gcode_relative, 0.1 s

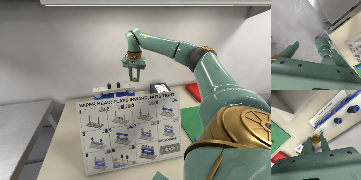R 484 -490 235, 0 0 -100, 89 45 0, 28. L 425 304 401, 0 0 -100, 0 -100 0, 110. Base. Head -49 35. Camera 106 -65 567, 54 -61 -58, -75 -66 0

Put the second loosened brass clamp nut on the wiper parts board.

T1 G91 G1 X-14.9 Y-12.1 Z-7.1 A0.3 B0.2 C-10.9 S0.0
